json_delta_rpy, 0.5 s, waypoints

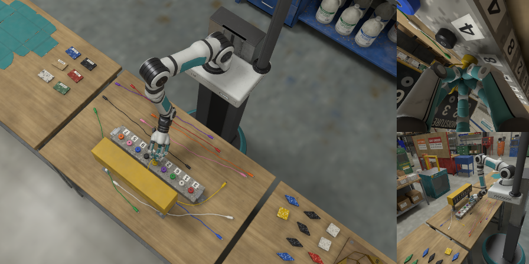R 520 -8 95, 73 26 -63, -16 96 22, 7, tips 0 -11 145, 9 -3 144, 5 9 144, -8 12 146, -12 -4 146. Base. Camera 1022 525 1965, -37 -22 -90, -61 79 6

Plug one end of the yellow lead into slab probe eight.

{"arm": {"position": {"x": -5.5, "y": -1.7, "z": -6.9}, "rotation": {"roll": -0.2, "pitch": 0.8, "yaw": 0.0}, "grip": 0.00, "thumb": {"thumb_x": 0.0, "thumb_y": 2.1, "thumb_z": -1.1}, "index": {"index_x": -2.0, "index_y": 1.1, "index_z": -1.0}, "middle": {"middle_x": -1.3, "middle_y": -2.0, "middle_z": -2.1}, "ring": {"ring_x": 3.7, "ring_y": -6.8, "ring_z": -3.7}, "little": {"little_x": 7.5, "little_y": 2.2, "little_z": -3.8}}, "base": {"forward": 0.1, "left": -0.1, "turn_left": 0.0}}
